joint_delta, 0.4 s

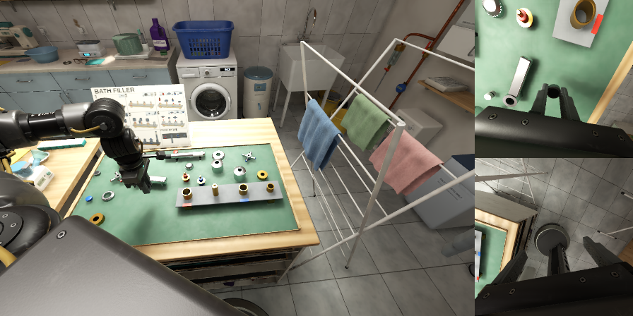R joints 159 37 -145 143 -49 28 -155, 340 -299 326, 0 0 -100, -42 -91 0, 110. L joints 77 81 -86 125 -84 -7 -105, 335 486 107, 0 1 -100, -85 -52 0, 23. Torso joints 815. Base. Camera 123 34 652, 63 29 -72, 42 -91 0

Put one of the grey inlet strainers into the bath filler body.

R500500500501500500500500 L647342334533528505690477 B500500500
